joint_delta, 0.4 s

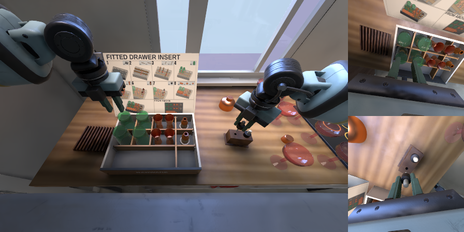R joints 111 57 -81 120 -92 94 -65, 439 -259 122, 0 1 -100, -79 -61 -1, 24. L joints 133 46 -95 113 102 -91 -113, 458 199 199, 1 -1 -100, 0 -100 1, 30. Torso joints 397. Base. Head 0 52. Camera 193 0 494, 62 0 -79, 0 -100 0

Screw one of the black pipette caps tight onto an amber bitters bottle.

R534367492437518518423476 B500500500
